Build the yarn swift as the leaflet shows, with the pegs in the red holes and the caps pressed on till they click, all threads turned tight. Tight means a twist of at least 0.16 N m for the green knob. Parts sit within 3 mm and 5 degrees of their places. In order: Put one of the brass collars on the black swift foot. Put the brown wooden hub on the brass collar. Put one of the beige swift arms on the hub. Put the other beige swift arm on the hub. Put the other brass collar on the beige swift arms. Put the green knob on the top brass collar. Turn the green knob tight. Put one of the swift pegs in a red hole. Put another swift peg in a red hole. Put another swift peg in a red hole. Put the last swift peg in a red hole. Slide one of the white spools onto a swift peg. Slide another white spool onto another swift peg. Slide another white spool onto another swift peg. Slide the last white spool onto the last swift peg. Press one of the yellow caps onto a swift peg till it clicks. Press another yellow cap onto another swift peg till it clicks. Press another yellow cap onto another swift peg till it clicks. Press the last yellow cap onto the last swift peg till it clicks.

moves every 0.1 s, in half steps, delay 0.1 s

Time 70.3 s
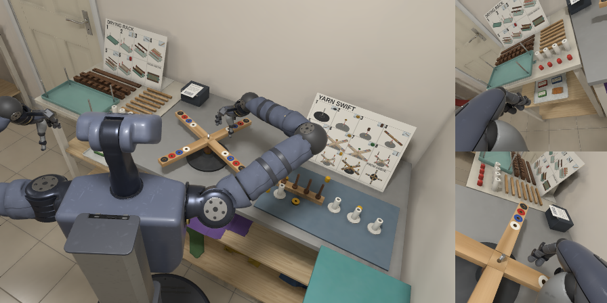C544 R512708499494600497448499586072t515506625i523591626m506593625r490540566l479539560e571642415 L356691455500600500500500400096t515512623i521394624m504394625r487393622l472396602e311672370

R535500473498536498500t500507500i500490500m500488500
R537500471498536498500t500503500i500490500m500493500
R537502471498536498500t500502500i500495500m500495500
R537502469500536498500t500499500i500499500m500499500e501478462
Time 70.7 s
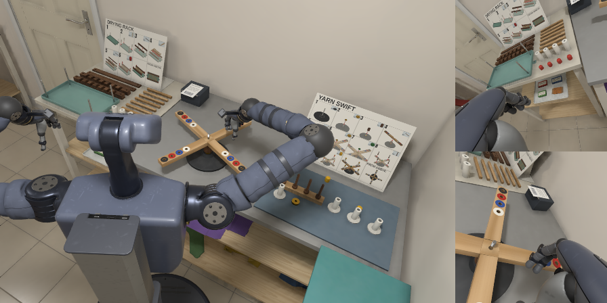C544 R519707495494600498470500595049t515516625i523580626m506580626r490540566l479539560e572637407 L356691455500600500500500400096t515512623i521394624m504394625r487393622l472396602e311672370

R541502466498536498500t501509499i500496499m500494499r500501499l500500499
R543502464498536498500t500502500i500498500m500498500r500501500
R545504464498536498500t500507499i500495499m500496499r500500499
R547504464498536498500t500497500i500501500m500501500r500500501
